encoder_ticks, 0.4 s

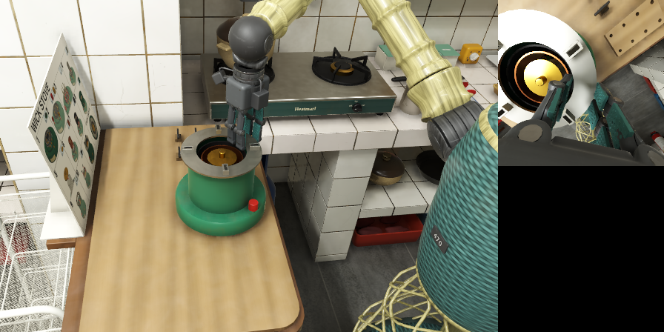R joints 150 51 44 119 -57 -80 106, 589 -259 189, 0 0 -100, -83 -56 0, 37. Torso joints 501. Camera 756 587 800, -16 -76 -63, -98 16 6
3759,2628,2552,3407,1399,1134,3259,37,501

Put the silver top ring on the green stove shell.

3758,2631,2549,3411,1395,1139,3260,0,501
